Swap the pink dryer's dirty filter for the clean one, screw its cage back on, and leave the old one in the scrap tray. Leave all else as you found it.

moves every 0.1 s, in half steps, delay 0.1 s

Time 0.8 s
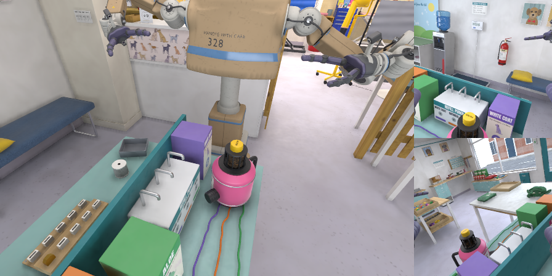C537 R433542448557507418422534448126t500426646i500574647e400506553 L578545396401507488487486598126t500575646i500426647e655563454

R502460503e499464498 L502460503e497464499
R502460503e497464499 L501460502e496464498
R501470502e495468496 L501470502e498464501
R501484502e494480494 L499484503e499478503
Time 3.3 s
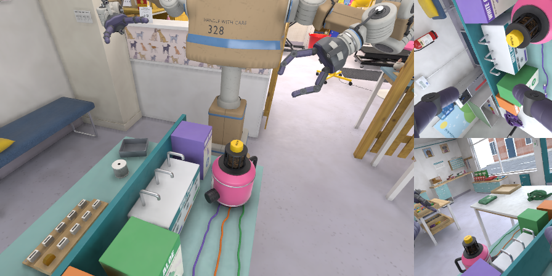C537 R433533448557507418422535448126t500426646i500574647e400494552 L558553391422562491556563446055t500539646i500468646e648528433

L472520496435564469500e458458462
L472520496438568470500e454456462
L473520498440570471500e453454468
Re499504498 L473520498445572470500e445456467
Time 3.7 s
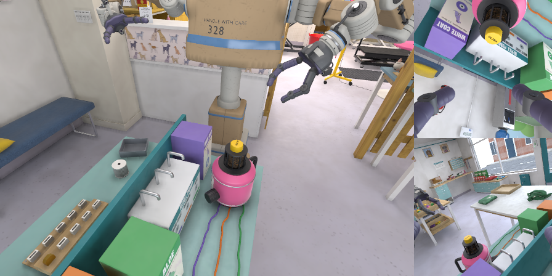C537 R433533448557507418422535448126t500426646i500574647e400494552 L551559389434575493525513404060t500538646i500463647e639519425

L472522496446576469500e442454470
L473520498452578471500e435456474
L470518497453582472500e430454477
L472522496458582474500e426456482
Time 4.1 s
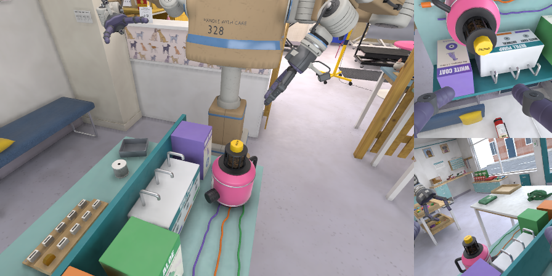C537 R433533448557507418422535448126t500426646i500574647e400494552 L545564388449586495467475409060t500538646i500462647e627509419

L474520495463584473500
L472520496466586474500
L472522496468588475500
L473522498473590474500
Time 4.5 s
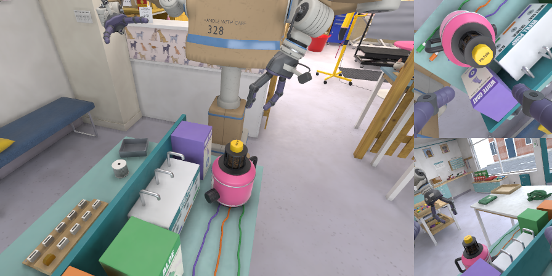C537 R433533448557507418422535448126t500426646i500574647e400494552 L539570387465594497416467457060t500538646i500462647e610501415

L473520498477590474500
L473520498483592475500
L472522496486592476500
L474522495489588478500
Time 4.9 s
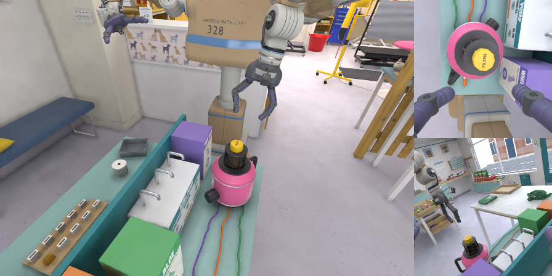C537 R433533448557507418422535448126t500426646i500574647e400494552 L533575386483599499405484526060t500538646i500462647e589496416

L477518497493580481500
L483512499498564485500
L491508501498544489500
L498502501500522496500
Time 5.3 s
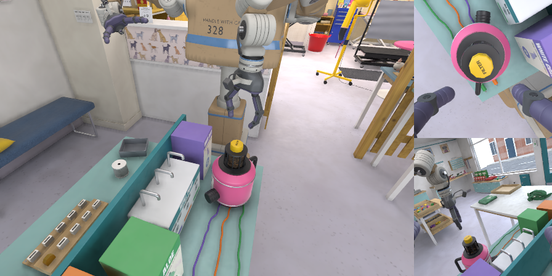C537 R432533448557507418422535448126t500426646i500574647e400494552 L528579384496600500431497572060t500538646i500462647e569497422

hold
hold
hold
hold
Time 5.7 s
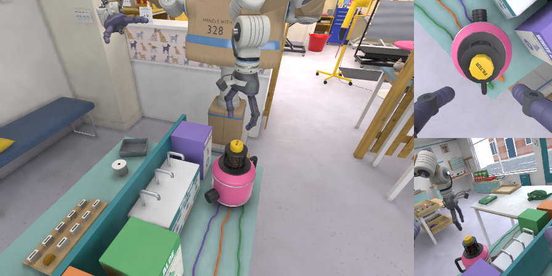C537 R433533448557507418422535448126t500426646i500574647e400494552 L527580384500600501442499581060t500538646i500462647e565497423

hold
L505498504
L507496508
hold
hold
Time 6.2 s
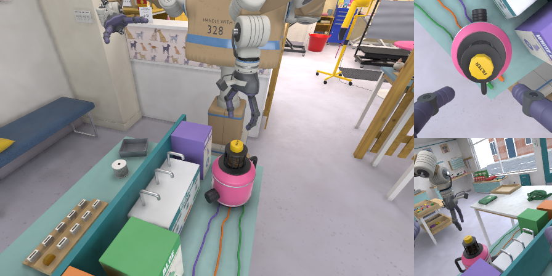C537 R433533448557507418422535448126t500426646i500574647e400494552 L527580384500600501442500581060t500538646i500462647e566497423

hold
L504500502t500499500i500501500
L504506502498494501500t500497499i500505499
L504516502498488501500t500490498i500515497
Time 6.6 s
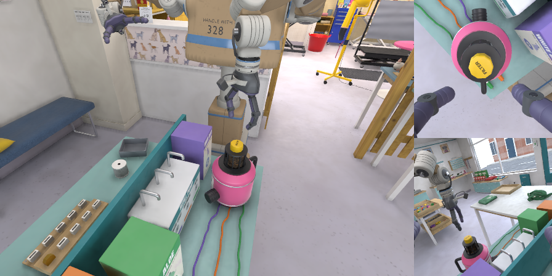C537 R433533448557507418422535448126t500426646i500574647e400494552 L527580384500600500441500581059t500538646i500463647e566497423

L505530501500480500500t500495499i500507499
L505540501500474500500t500501501i500497501
L505548501500468500500
L505554501500468500500t500502501i500496501
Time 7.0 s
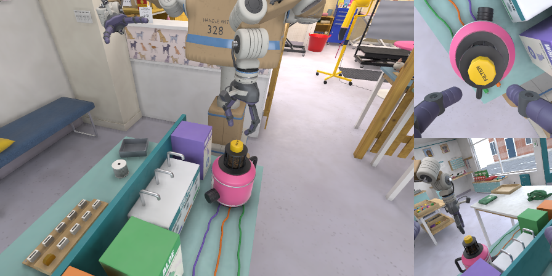C537 R433533448557507418422535448126t500426646i500574647e400494552 L527588384500600500428500570049t500534646i500469646e566502422

L504554502500478500500
L504548502498490501500t500499500i500502500
L504538502i500501500
L505528504
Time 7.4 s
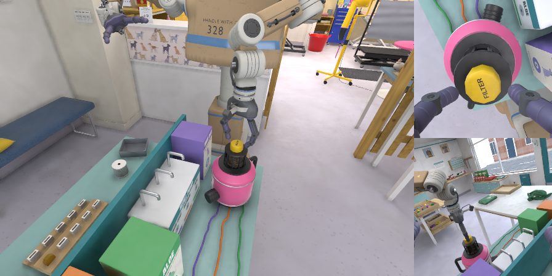C537 R433533448557507418422535448126t500426646i500574647e400494552 L527600384500600500419500559051t500534646i500467647e565510421

L502512503
hold
L504498502
Lt500495500i500505500
hold
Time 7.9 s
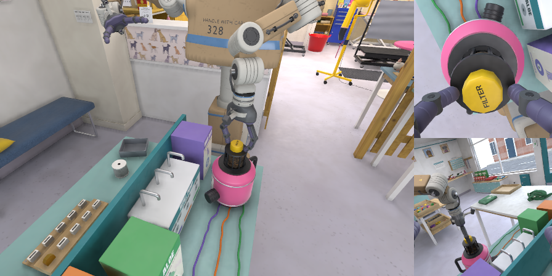C537 R433533448557507418422535448126t500426646i500574647e400494552 L527603384500600500419500559050t500534646i500467647e565513421

Lt500495500i500505500
Lt500495500i500505500
Lt500495500i500505500
Lt500495499i500507499
Lt500486495i500521492
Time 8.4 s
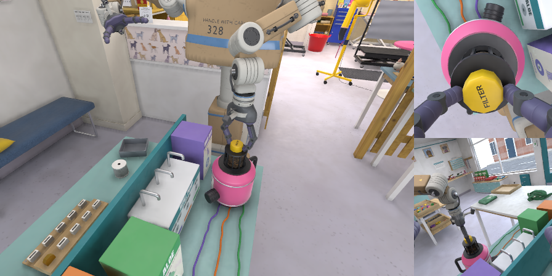C537 R433533448557507418422535448126t500426646i500574647e400494552 L527603384500600500419500559038t500527646i500473647e565513421

Lt500476491i500535485
L504496502500496500500t500473488i500539480
L504496502500482500500t500472488i500539481
L504496502500468500500t500470487i500542478
L504496502500462500500
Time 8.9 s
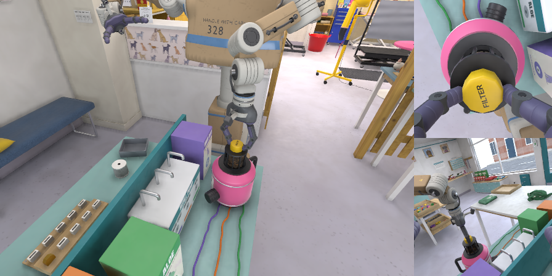C537 R433533448557507418422535448126t500426646i500574647e400494552 L527603384500600500415500552034t500526646i500475646e565513421

L504496502500456500500
L504496502500432500500
L505496501500408500500
L505496501500398500500e491510505
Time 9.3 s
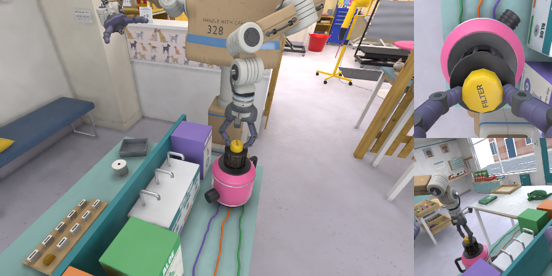C537 R433533448557507418422535448126t500426646i500574647e400494552 L527603384500600501401500512034t500526646i500475646e564515421

L505496501499396498500
L507496500499394498500e491502505
L507496500500396500500
L510496501500398500500e500498500
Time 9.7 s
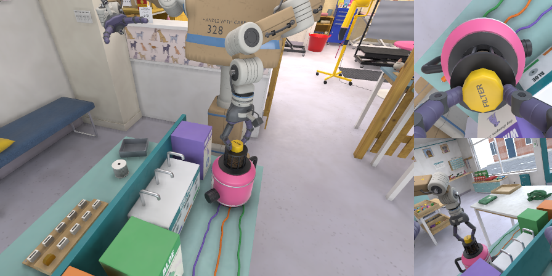C537 R432533448557507418422535448126t500426646i500574647e400494552 L526603384500600500420500440034t500526646i500475646e563517422

L510496501499396498500e498492501
L511496503499396498500e497498502
L511496503500396500500e497506502
L511496503500396500500e495502503
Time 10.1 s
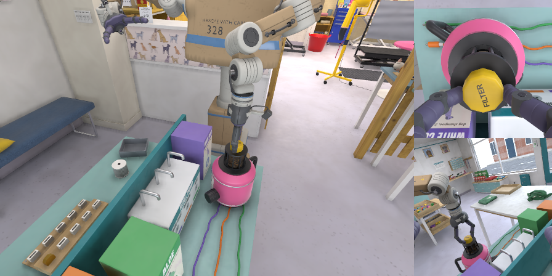C537 R432533448557507418422535448126t500426646i500574647e400494552 L526603384500600500474500403034t500526646i500475646e563516421

L510496505500396500500e495504503
L510496505500396500500e495504503
L511496507502396499500e493500504
L510496508502396499500e491502505
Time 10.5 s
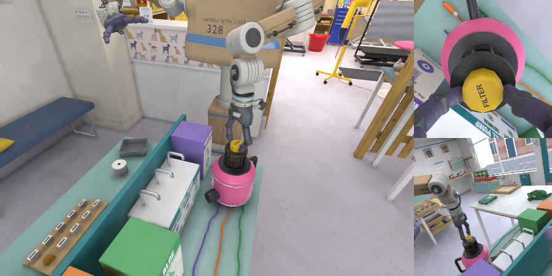C537 R433533448557507418422535448126t500426646i500574647e400494552 L526603383499600500549500413034t500526646i500475646e564517421

L510496508502400499500e491502505
L511496510502400499500e493500504
L509496511500396500500e495504503
L506496510500398500500e495502503
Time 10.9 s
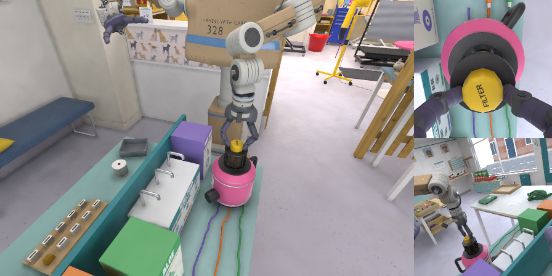C537 R433533448557507418422535448126t500426646i500574647e400494553 L527603383500600500596500471034t500525646i500475646e564516421

L506496510502396499500e490500506
L504494511503398501500e491502505
L504496511501400502500e497506502
L503496510501400502500e495506503
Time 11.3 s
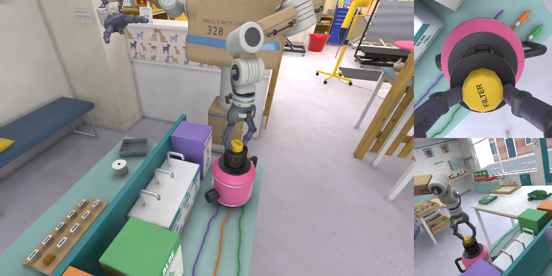C537 R433533448557507418422535448126t500426646i500574647e400494553 L527602383500600500584500555034t500525645i500475646e564516421

L502496511500400500500e491502505
L501496509500398500500e491500505
L501496509501404502500
L500496507501440502500
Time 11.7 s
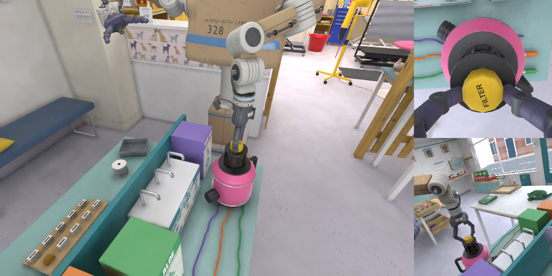C537 R433533448557507418422535448126t500426646i500574647e400494552 L528603383501600500524500597034t500525645i500475646e564516421

hold
hold
L505498504500500500500
hold
hold
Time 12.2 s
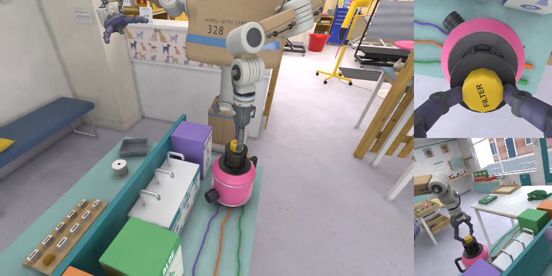C537 R433533448557507418422535448126t500426646i500574647e400494552 L528603384501600500506500600034t500525645i500475646e563518422

hold
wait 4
Lt500472488i500540480
L503496505t500486496i500521493
L499494505501502502500t500501500i500500501
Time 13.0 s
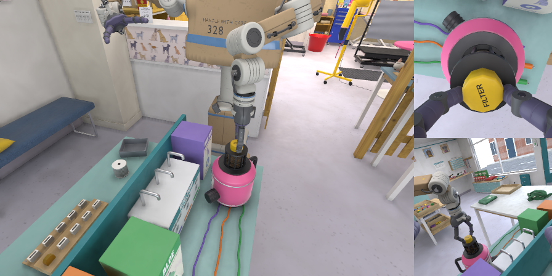C537 R433533448557507418422535448126t500426646i500574647e400494552 L528603384501600500506500600034t500525645i500475646e563518422

L499496505501504502500t500502500i500498500
L501496506498506501500t500504500i500497500
L501496506500508500500t500505500i500494500
L503496505500516500500t500505500i500495499
